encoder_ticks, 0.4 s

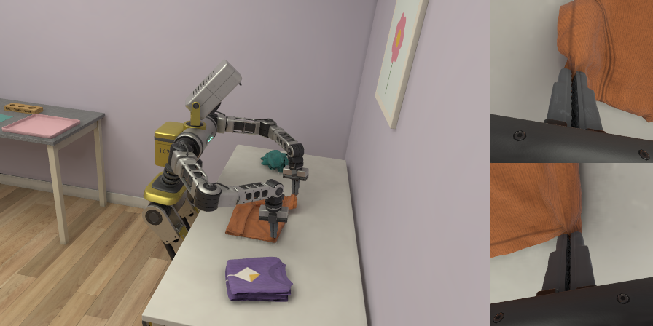R joints 81 56 -90 103 -101 80 -42, 464 -264 821, 12 0 -99, 99 -1 12, 2. L joints 87 18 -89 78 -98 85 -45, 526 51 863, 12 -3 -99, -96 25 -12, 3. Torso joints 333. Base. Camera 514 -1608 1735, -13 90 -41, 98 18 8
2971,2690,1030,3219,896,2956,1571,2,3040,2253,1036,2933,936,3014,1542,3,333,0,0,2048

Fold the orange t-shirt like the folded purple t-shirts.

2975,2738,1034,3309,860,2947,1618,0,3062,2317,1045,3128,911,3037,1777,2,333,0,0,2048
